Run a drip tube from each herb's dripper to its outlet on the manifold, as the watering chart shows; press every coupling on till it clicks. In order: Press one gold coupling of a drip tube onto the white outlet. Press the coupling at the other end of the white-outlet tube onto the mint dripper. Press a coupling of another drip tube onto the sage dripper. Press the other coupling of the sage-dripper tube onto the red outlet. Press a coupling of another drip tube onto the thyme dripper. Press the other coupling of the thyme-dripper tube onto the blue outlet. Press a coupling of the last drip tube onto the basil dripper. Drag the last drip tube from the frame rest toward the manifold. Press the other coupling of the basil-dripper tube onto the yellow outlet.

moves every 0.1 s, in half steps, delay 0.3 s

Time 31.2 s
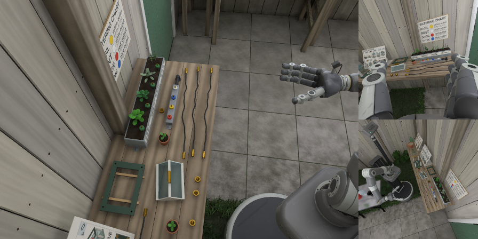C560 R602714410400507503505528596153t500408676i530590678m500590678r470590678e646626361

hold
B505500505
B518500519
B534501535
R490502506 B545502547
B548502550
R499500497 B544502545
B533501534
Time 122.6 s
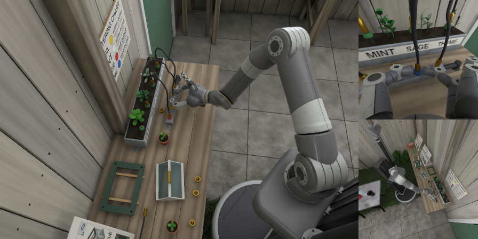C560 R487772442418542538544503590020t500477658i530620661m500520660r470624658e580651401

R518474439496492479500
R515470426495488472500
R512468415494486467500
R507468407495486465500
R501470404495486465500
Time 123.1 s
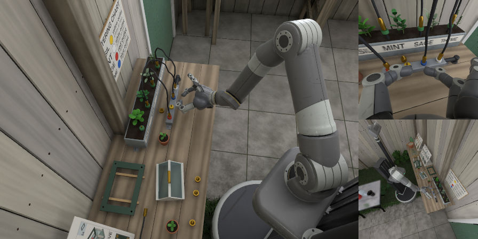C560 R494766429422553533539501592024t500475658i530624657m500523660r470625657e578634390

R496474401495484465500
R493476399496484466500
R489478397498484467500
R486480395498482467500
R481486395500482468500
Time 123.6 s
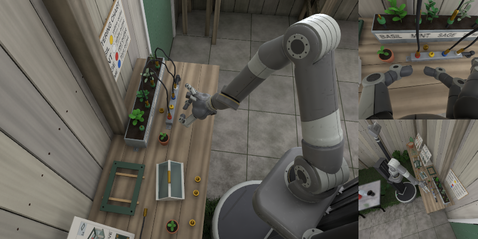C560 R495759404439576521526494596024t500475658i530624657m500523660r470625657e574615365

R480488397502482469500
R475492394502480469500e479492456
R472496395502480471500e475500467
R470500398504480472500e464504470
R468504399506478473500e453510473
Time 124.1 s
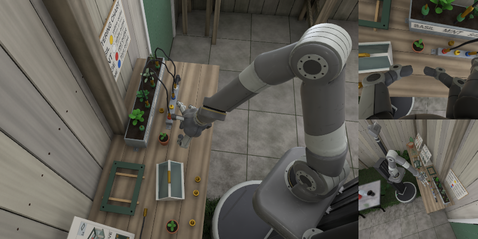C560 R492754375461591513508489599024t500475658i530624657m500523660r470625657e570609348

R464510401508476474500e443518479
R459516406508476477500e436526482
R455520410510476478500e428532482
R453522413510476478500
R451524419510474478500
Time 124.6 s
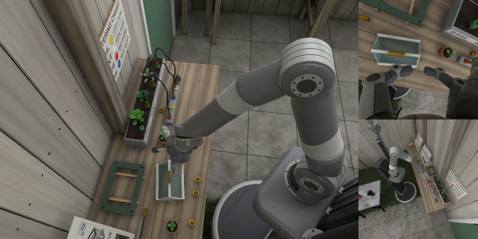C560 R483756348482597513484484597024t500475658i530624657m500523660r470625657e556612340

R451528424511474481500
R450530426513474482500
R451530428513472482500
R451528433513470482500
R453528441513472485500
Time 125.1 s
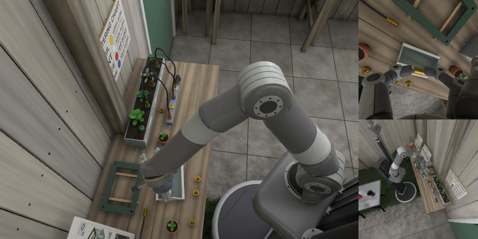C560 R471762326497598520458480588024t500475658i530624657m500523660r470625657e535625333

R461526450512476486500
R469522457510480487500
R477514471507486492500
R487508483504492498500
R495502493501496498500
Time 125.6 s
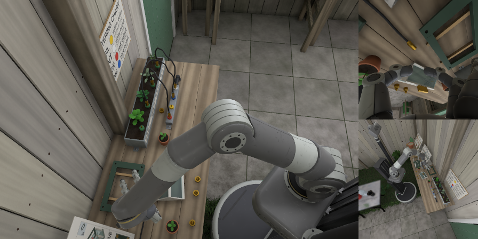C560 R458770309507594532434480572024t500475658i530624657m500523660r470625657e519641320

R498500499500498500500
hold
hold
R498516499499492502500
R496534495496484502500e491516508
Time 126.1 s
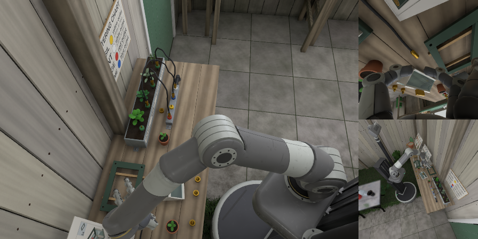C560 R456772306508593535429481568024t500475658i530624657m500523660r470625657e517643317

R496544495496484502500e488520509
R498542499498486503500
R501536498498492503500
R503526499
R507518499498500499500
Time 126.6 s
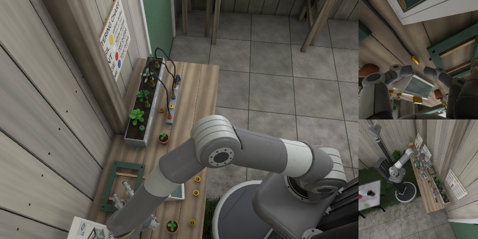C560 R455779305503594534423481561024t500475658i530624657m500523660r470625657e515647318

R510512499
R510510499498500499500
R510510499498500499500
hold
R504508500499500497500
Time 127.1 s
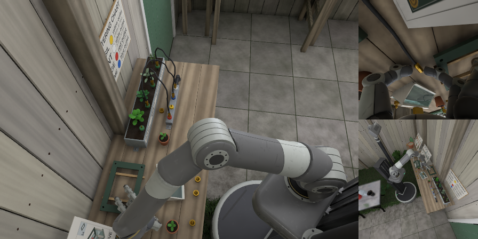C560 R456785305502594533422481559024t500475658i530624657m500523660r470625657e514649318

Rt500503501
hold
Rt500503502
hold
Rt500502501
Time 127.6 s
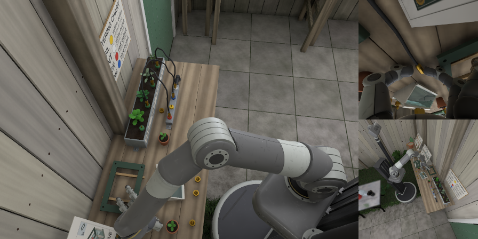C560 R457786304503595532422483560021t500478656i530624657m500523660r470625657e514649319

Rt500502501
hold
Rt500502501
hold
Rt500502501
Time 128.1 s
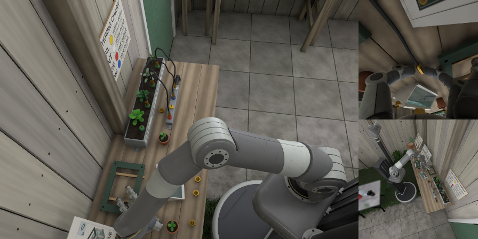C560 R458786304504595532421483559017t500483657i530624657m500523660r470625657e514649319

hold
Rt500502501
hold
Rt500502501
Rt500497501
Rt500504497i500497503m500488494r500496503
Rt500511493i500495505m500476487r500493506
